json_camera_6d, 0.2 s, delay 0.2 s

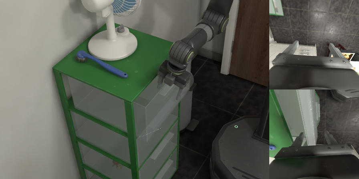R 131 5 1493, -13 63 76, 82 50 -27, 73. L 464 246 1013, 6 73 69, 83 34 -43, 110. Camera 1884, -5 -73 -68
{"right": {"position": [0.131, 0.005, 1.493], "rotation": [0.554, -0.590, 0.587, 0.822, 0.499, -0.274], "gripper": 0.073}, "left": {"position": [0.464, 0.246, 1.013], "rotation": [0.551, -0.595, 0.585, 0.833, 0.345, -0.433], "gripper": 0.110}}

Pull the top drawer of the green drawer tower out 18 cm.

{"right": {"position": [0.135, 0.009, 1.491], "rotation": [0.554, -0.590, 0.586, 0.830, 0.342, -0.440], "gripper": 0.073}, "left": {"position": [0.464, 0.245, 1.013], "rotation": [0.551, -0.594, 0.586, 0.833, 0.345, -0.433], "gripper": 0.110}}
